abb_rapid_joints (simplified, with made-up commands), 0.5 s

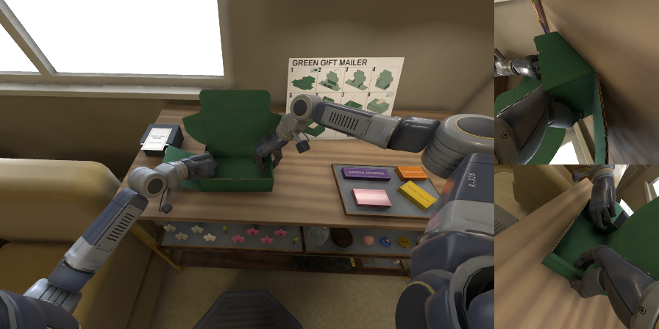R joints 32 89 -101 72 115 -62 -56, 528 -103 41, 0 -16 -99, 4 99 -16, 9, tips 15 37 123, 23 61 125, 5 61 124, -10 43 57, -22 42 52. L joints 62 40 -85 101 55 -39 -93, 565 116 39, 88 1 -48, 5 99 10, 0, tips 16 -40 125, 28 -53 125, 8 -51 124, -10 -43 56, -22 -42 51. Torso joints 479. Base. Head -3 50. Camera 109 -4 556, 64 -3 -77, -5 -100 0
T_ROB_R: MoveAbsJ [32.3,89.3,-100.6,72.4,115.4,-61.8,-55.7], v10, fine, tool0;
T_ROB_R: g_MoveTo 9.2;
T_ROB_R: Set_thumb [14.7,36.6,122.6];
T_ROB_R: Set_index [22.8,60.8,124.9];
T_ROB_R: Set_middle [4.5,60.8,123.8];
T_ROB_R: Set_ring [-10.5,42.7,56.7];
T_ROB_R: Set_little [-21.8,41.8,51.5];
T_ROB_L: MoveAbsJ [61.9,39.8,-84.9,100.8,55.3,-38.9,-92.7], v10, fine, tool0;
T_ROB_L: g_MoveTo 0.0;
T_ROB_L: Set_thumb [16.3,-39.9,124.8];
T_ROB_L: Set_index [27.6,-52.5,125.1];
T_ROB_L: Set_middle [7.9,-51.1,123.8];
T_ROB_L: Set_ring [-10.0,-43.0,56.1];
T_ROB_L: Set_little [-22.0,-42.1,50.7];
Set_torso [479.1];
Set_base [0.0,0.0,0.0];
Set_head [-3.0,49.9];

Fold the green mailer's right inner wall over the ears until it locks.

T_ROB_R: MoveAbsJ [38.6,79.6,-95.6,70.3,119.6,-60.6,-67.7], v80, fine, tool0;
T_ROB_R: g_MoveTo 0.0;
T_ROB_R: Set_thumb [18.7,65.3,108.6];
T_ROB_R: Set_index [20.7,44.2,118.2];
T_ROB_R: Set_middle [5.5,47.8,117.6];
T_ROB_R: Set_ring [-10.6,43.4,55.2];
T_ROB_R: Set_little [-21.9,41.9,50.5];
T_ROB_L: MoveAbsJ [61.9,39.9,-85.6,99.8,56.4,-38.0,-94.5], v10, fine, tool0;
T_ROB_L: g_MoveTo 0.3;
T_ROB_L: Set_thumb [16.4,-76.0,104.7];
T_ROB_L: Set_index [19.8,-38.7,118.2];
T_ROB_L: Set_middle [4.7,-39.2,116.8];
T_ROB_L: Set_ring [-10.1,-42.8,56.0];
T_ROB_L: Set_little [-21.5,-41.7,51.0];
